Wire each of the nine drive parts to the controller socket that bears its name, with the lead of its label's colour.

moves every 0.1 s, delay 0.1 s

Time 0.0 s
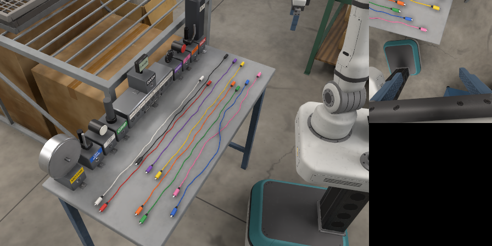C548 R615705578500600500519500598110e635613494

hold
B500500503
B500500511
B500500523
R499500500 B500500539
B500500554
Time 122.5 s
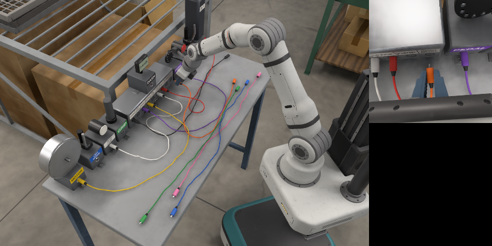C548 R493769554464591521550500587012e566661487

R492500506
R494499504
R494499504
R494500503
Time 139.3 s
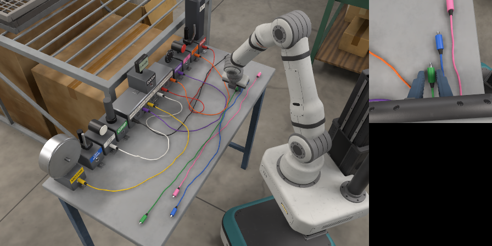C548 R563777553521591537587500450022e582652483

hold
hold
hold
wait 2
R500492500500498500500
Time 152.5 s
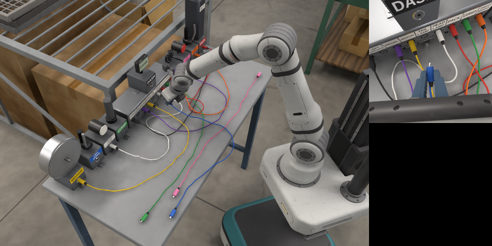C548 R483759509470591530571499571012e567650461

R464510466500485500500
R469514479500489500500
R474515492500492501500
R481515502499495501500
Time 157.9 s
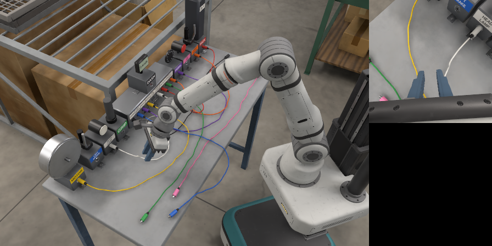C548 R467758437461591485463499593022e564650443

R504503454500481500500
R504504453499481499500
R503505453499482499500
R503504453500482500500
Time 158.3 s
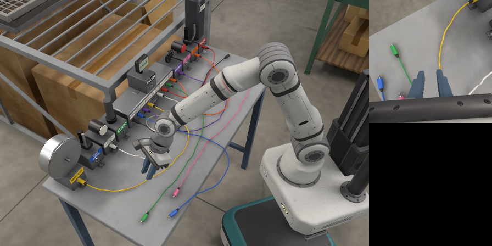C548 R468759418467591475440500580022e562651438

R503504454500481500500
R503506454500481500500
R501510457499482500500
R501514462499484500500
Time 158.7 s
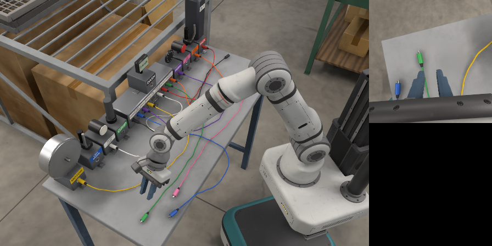C548 R469762399474591468421499562022e559653432

R498516474499488500500
R497516486500493500500
R498510494500497500500
hold
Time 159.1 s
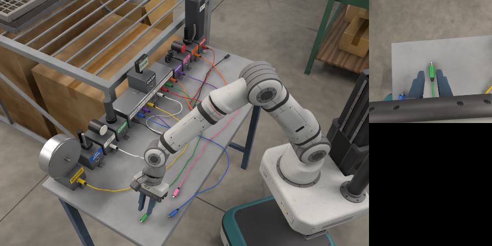C548 R469768390479591464413500549022e552658427

hold
hold
R498506500500501500500
R497512500500502500500
R497515500500502500500
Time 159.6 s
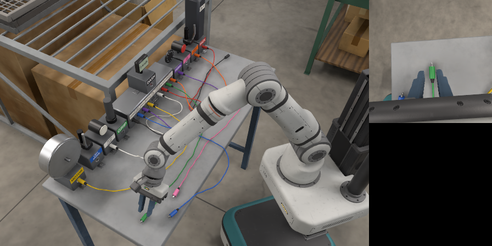C548 R469769389479591464413500549022e551659427

R498512500
R499510500500501500500
R499510500
R500509500
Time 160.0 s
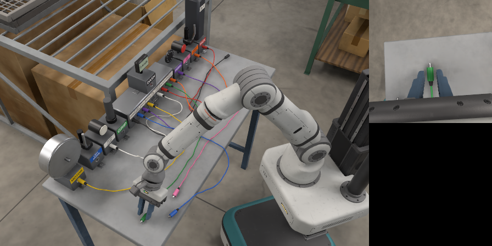C548 R467774389479591464414500551022e548661426

R500507500
R500504500
hold
hold
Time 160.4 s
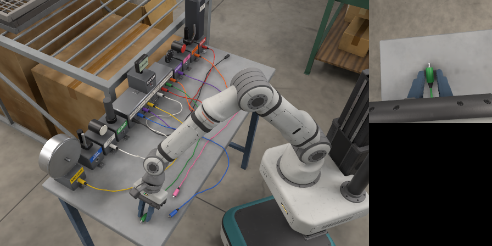C548 R467777389479591464414500551022e547662426

R500501500500500500478
hold
hold
hold
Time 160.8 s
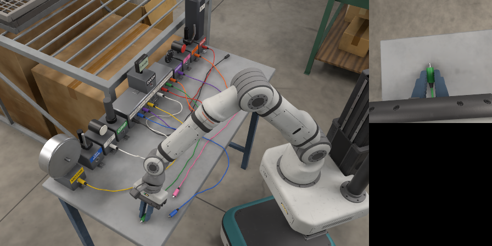C548 R467777389479591464414500551013e547662426

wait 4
R500492500500502500500
R498482502500505500500
R495472508500510500500
R490468515500514500500
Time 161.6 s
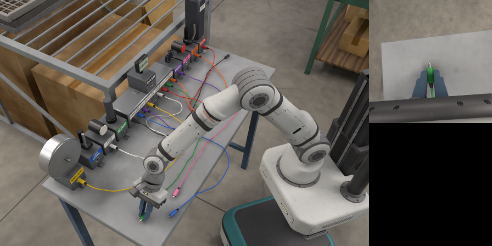C548 R467774389478591465416500554012e549661426

R484473523500517500500
R480480528500518500500
R477487532500519501500
R477489534500519501500
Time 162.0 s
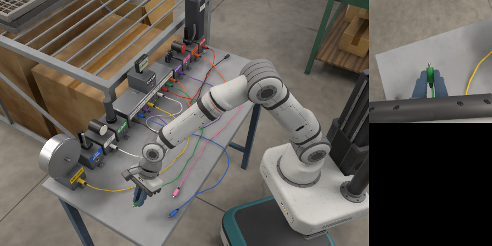C548 R461764398471591470430500571012e553657429

R479491534500519500500
R482493535500518500500
R486495536500518500500
R490496537500519500500
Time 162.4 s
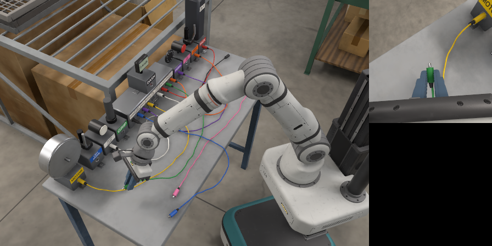C548 R453760412464591479451500587012e552658433

R492498538501519500500
R494499538501519501500
R498501539500519501500
R501502539500519500500
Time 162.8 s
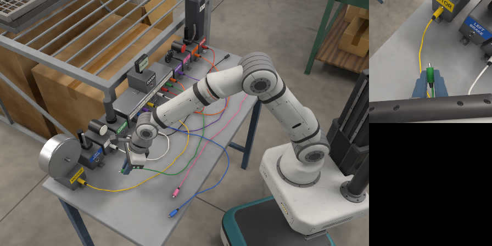C548 R449759427459591490476500597012e551658437

R503504540500518500500
R504505540500518500500
R505506541500519500500
R506506541500519500500
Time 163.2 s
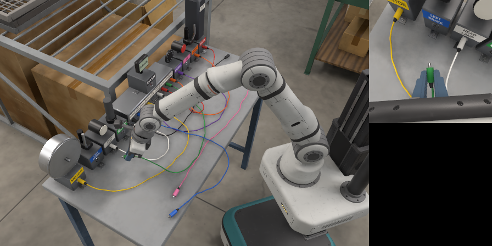C548 R450761443458591500502500600012e552657442

R507507540500519500500
R507506541501519500500
R505507539501518500500
R502509536500516500500
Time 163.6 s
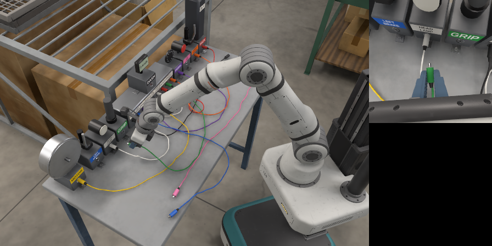C548 R452763460459591512528500596012e552657446

R496512529500513500500
R491514522500510500500
R488515514500507500500
R488512509500505500500
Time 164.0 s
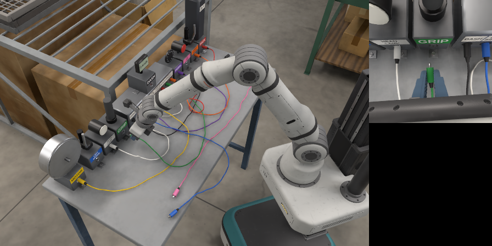C548 R451768472462591519546500589012e547661450

R493507505
hold
hold
hold
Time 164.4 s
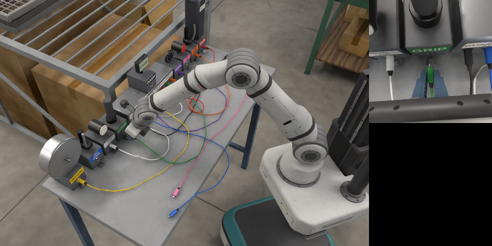C548 R448771475463591521550500587012e544664451

R495500503
R492499506
R491499507
R493499505
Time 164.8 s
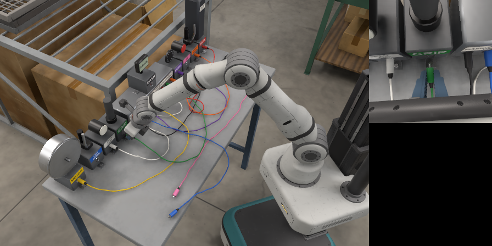C548 R446771476463591521550500587012e543665451

R493499504
R494500504
R494500504
R494500504
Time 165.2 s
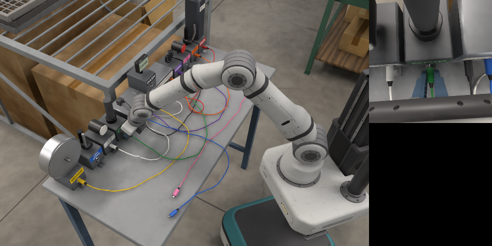C548 R444771477464591521550500587012e541667452

R492500505
R491500505
R489500506
R488500506
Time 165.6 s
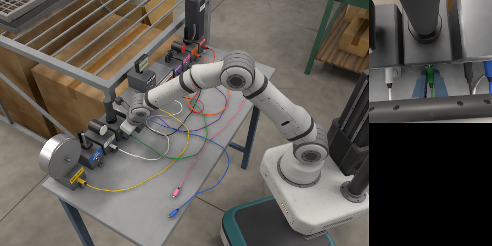C548 R443771478465591521550500587012e540668453

R492500504
R497500501
R499500500
R501500499
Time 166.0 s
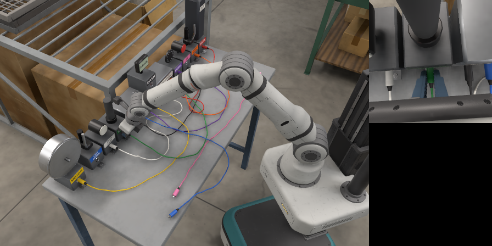C548 R442771479465591521550500587012e540669453

hold
hold
R501500498500500500510
hold
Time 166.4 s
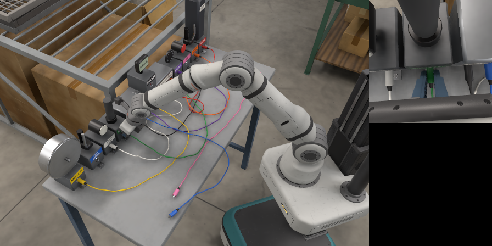C548 R442771479463591521550500587012e540668453

hold
hold
R501498500
R504492498500499500500
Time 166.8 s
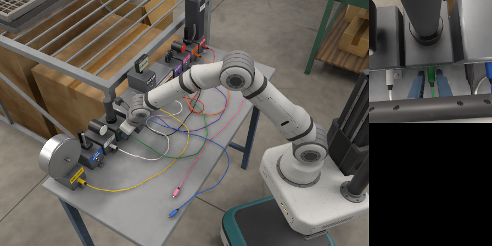C548 R442771478463591521550500587022e540668453

R508484495500497500500
R515476487500494500500
R521474479500491500500
R524479468500486500500
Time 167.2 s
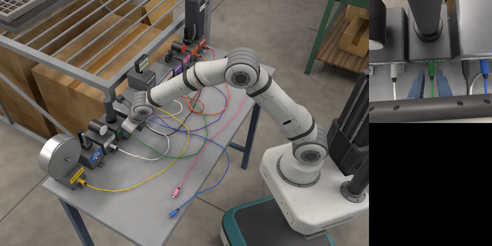C548 R445766476462591520547500589022e545664451

R525488461500483499500
R525494457500482499500
R525495456500481500500
R526495457500481500500
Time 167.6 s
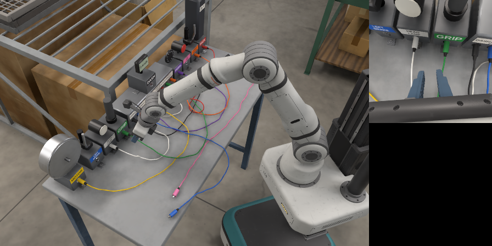C548 R455760461459591511526500596022e555655446

R526496457500481500500
R526497457499482499500
R526498457499482499500
R526499457500481499500
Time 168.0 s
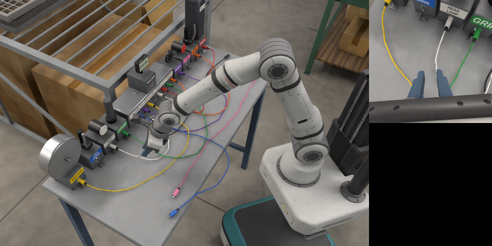C548 R466758444458591500500500600022e565649442

R526501456500481500500
R526502456500481500500
R526503457500481500500
R526504457500481499500
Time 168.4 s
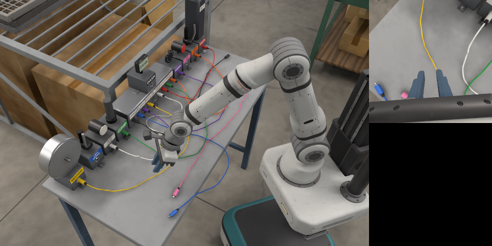C548 R477758426459591489474499597022e571646438

R526505457499481499500
R526505457499482499500
R526506458500482500500
R522510461500482500500
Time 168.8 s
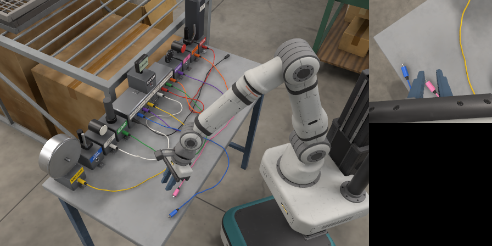C548 R487760409464591479450500586022e576645434

R516515466500483500500
R507518476499488499500
R500517486499493500500
R497510495500497500500
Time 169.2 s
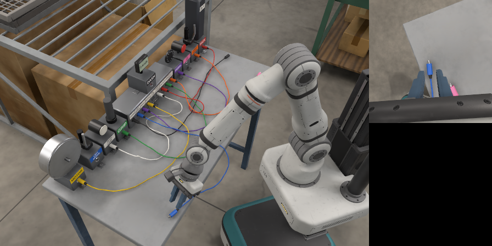C548 R494766395469591472432500573022e574646430

hold
hold
hold
R498506500
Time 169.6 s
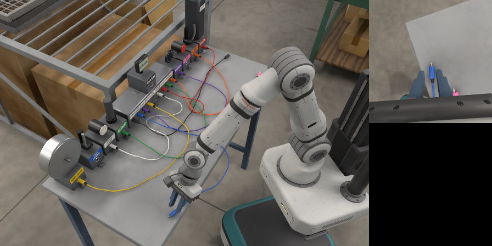C548 R494768393470591471430500571022e571647429

R497512500
R497515500
R498512501
R499510501
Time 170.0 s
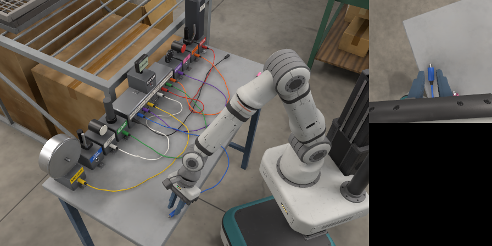C548 R492772393470591471430500571022e568649428

R500509500
R500509500
R500508500
R500505500
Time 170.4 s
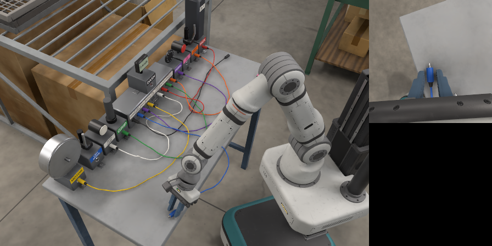C548 R492776393470591471430500571022e565650427

hold
hold
R500500500500500500478
hold
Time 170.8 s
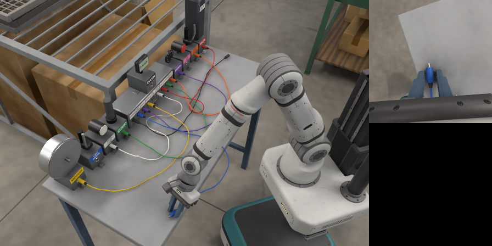C548 R492777393470591471430500571022e564651427

hold
hold
hold
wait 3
R500491500500503500500
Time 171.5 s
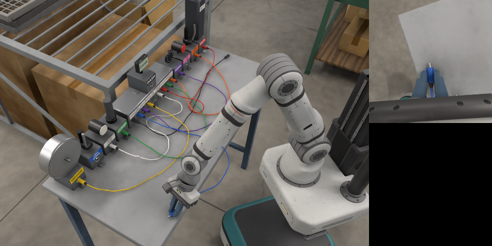C548 R492777393470591471430500571012e564651427

R498481501500505500500
R492471506499510500500
R484469511499514500500
R475473517500518500500
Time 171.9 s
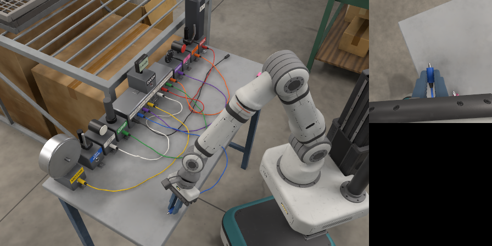C548 R491771394468591473435500576012e568649428

R470480521500519500500
R467487523500520500500
R466490525500520500500
R466491524500519501500
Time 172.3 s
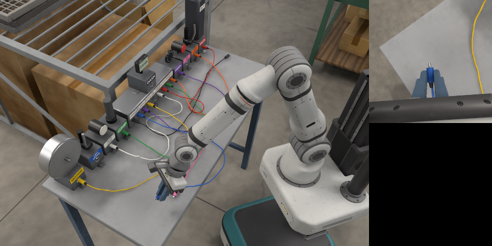C548 R480762402463591481457501590012e569648430

R467493525500519501500
R467495525500519500500
R467497525500520500500
R466500525500520500500
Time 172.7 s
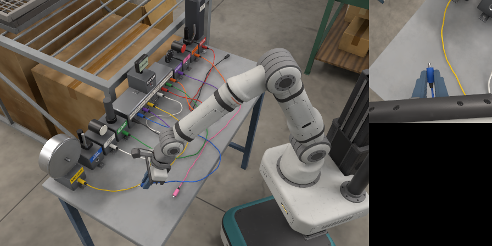C548 R466759412459591492482500598012e563651431

R466503525500519500500
R466505525500519500500
R467507526500519501500
R467508525500519501500
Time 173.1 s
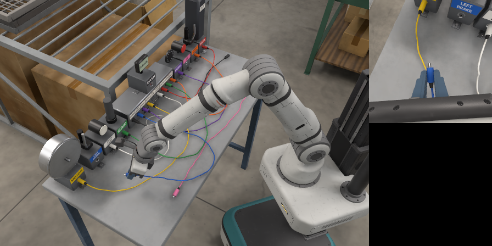C548 R452760423459591504509500600012e553657432

R468509525500519501500
R469510524500518500500
R471511521500516500500
R475513518500512500500
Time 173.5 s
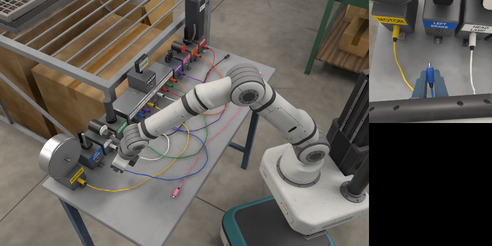C548 R439764433461591514535500594012e542665433

R479514515501509501500
R483513511501506501500
R486512508500504500500
R492507504
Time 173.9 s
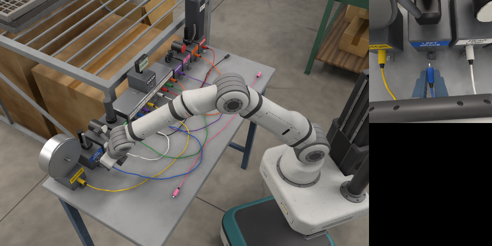C548 R430769439463591520548500588012e534674434

R497503502
hold
hold
R496499504
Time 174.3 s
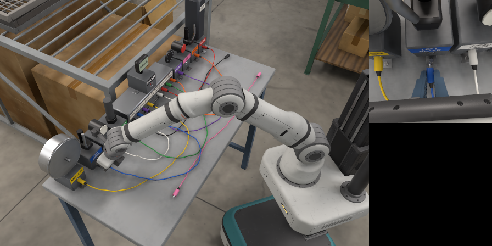C548 R428771440464591521550500587012e531677434

R493498507
R492499508
R493500506
R494500504
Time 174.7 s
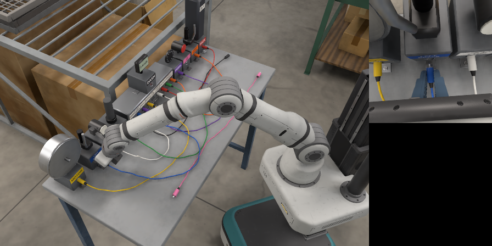C548 R425771442464591521550500587012e530679435

R494499503
R494499503
R493499504
R493500505
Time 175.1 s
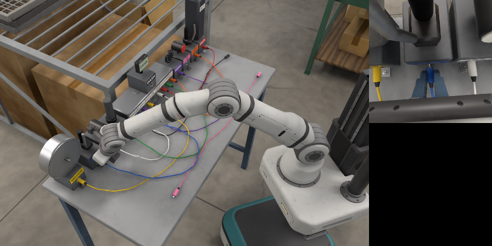C548 R423771443464591521550500587012e529681436

R491500505
R490500506
R489500507
R494500504501500502500
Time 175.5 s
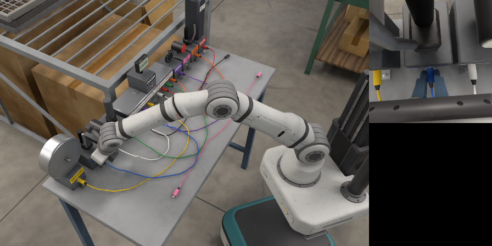C548 R422771444465591520550500587012e527682436

R497500502
R499500501
R501500500
hold
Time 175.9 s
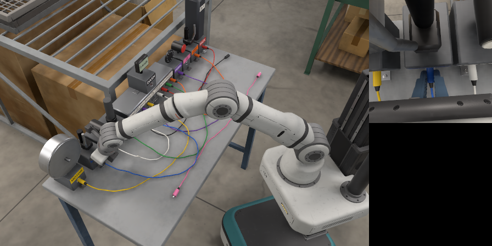C548 R422771444464591521550500587012e528682436

R501500499
hold
hold
R501500499500500500510
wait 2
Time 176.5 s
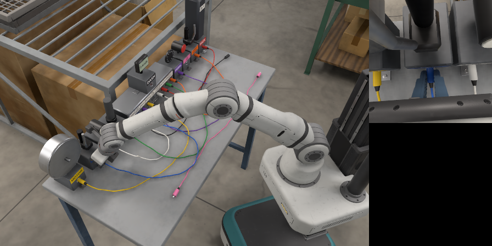C548 R422771444463591521550500587012e528681436

hold
hold
hold
R503495499
R506488497500498500500
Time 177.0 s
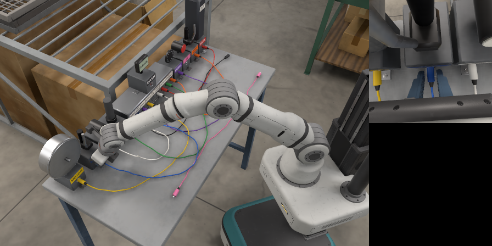C548 R422771444463591521550500587022e528681436

R513480494500494500500
R520474490500489500500
R527476487500485500500
R530483486500483500500
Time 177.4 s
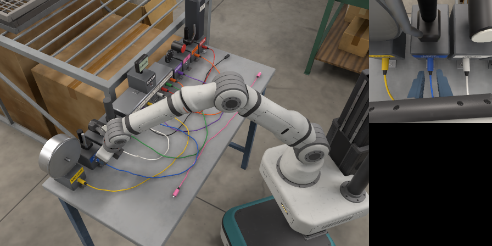C548 R428763441461591517540500592022e534674436

R530492487500482500500
R530495488500481499500
R530496488500481499500
R530496488500481500500
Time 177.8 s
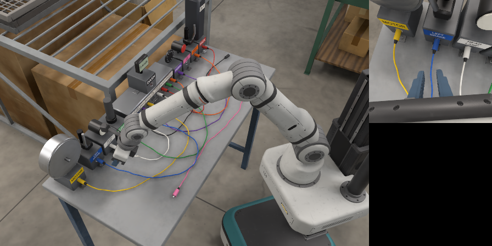C548 R441759436458591507515500599022e545663436

R530497488500481500500
R530497488500481499500
R530497488500481499500
R530499488500481499500
